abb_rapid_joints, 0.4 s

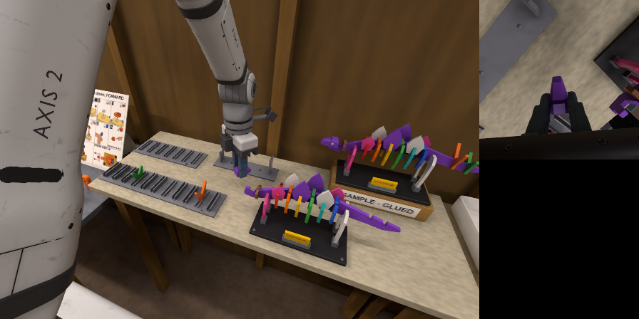R joints -1 32 111 -5 40 45, 547 -7 74, -5 -5 -100, -66 -75 8, 21. Torso joints 505. Base. Camera 109 -178 471, 74 29 -61, 37 -93 1
MoveAbsJ [-0.6,32.0,110.7,-4.7,40.4,45.4], vmax, fine, tool0;
g_MoveTo 21.4;
Set_torso [505.0];
Set_base [0.0,0.0,0.0];

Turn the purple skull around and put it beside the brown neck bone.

MoveAbsJ [-0.8,29.8,112.7,-8.4,40.4,30.8], vmax, fine, tool0;
g_MoveTo 0.0;
Set_base [0.1,0.0,0.0];
